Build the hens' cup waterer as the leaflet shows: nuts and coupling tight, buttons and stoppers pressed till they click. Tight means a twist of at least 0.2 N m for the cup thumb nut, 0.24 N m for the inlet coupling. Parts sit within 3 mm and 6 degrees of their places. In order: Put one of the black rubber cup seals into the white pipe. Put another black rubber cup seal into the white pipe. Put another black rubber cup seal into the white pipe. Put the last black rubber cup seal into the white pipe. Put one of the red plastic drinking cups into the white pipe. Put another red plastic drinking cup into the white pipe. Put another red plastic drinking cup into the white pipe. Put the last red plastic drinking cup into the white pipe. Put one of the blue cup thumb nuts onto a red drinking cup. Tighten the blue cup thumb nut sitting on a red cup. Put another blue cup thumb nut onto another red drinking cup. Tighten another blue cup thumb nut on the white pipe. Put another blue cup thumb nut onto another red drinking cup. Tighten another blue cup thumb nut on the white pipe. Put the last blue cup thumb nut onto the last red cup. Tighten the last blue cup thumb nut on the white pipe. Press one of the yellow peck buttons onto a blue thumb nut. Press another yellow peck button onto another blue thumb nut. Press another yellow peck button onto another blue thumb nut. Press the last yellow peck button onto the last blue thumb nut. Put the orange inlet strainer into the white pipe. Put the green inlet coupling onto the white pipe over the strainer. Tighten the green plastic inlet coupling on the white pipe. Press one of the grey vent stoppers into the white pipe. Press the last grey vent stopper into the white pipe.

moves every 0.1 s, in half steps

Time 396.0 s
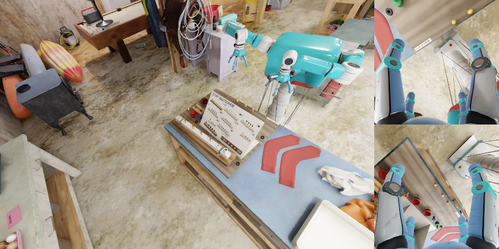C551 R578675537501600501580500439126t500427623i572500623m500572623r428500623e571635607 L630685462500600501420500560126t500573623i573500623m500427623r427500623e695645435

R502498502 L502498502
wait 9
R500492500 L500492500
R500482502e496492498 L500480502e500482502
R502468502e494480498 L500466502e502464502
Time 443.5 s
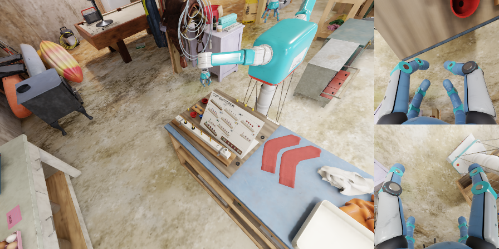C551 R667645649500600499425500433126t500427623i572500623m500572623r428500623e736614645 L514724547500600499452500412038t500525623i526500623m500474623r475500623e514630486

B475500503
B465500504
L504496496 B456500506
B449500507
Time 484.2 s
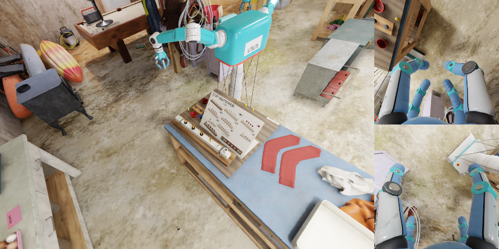C551 R629645717500600499417500444126t500427623i572500623m500572623r428500623e697614705 L431663540500600500408500460038t500525623i526500623m500474623r474500623e497597511

hold
B503497510
B505498511
B507498518
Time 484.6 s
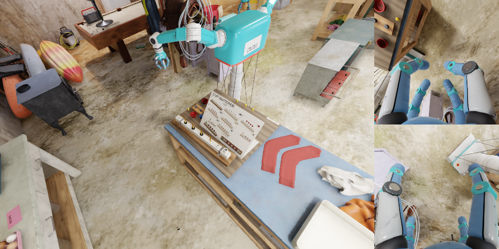C551 R626645719500600500418500442126t500427623i572500623m500572623r428500623e693614709 L432662537500600500409500458038t500525623i526500623m500474623r474500623e498597511

B510498525
L498498502 B514498533
L502498498 B517499542
R500498500 B520500550
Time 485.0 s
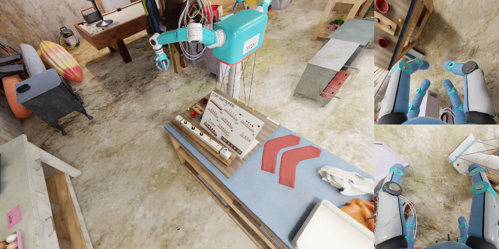C551 R615645726500600499422500437126t500427623i572500623m500572623r428500623e683614720 L433663532500600500412500453038t500525623i526500623m500474623r474500623e501597509

B523501556
R496498500 L498498500 B526502562
L500498498 B529502568
R500498500 B531504573
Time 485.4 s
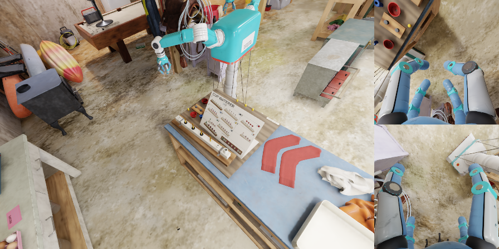C551 R589645737500600499432500426126t500427623i572500623m500572623r428500623e657614741 L439663518500600500420500440038t500525623i526500623m500474623r474500623e509597505

B534505575
B536506575
B537507574
B539508575
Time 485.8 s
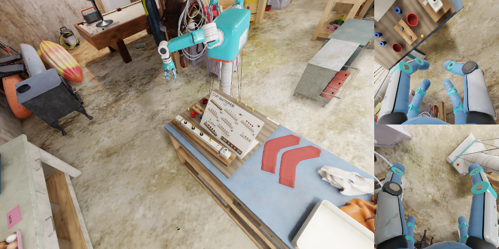C551 R549645744500600499451500413126t500427623i572500623m500572623r428500623e615614764 L453663496500600500436500423038t500525623i526500623m500474623r474500623e525597501

B541510569
B542511564
B541510563
B542511565
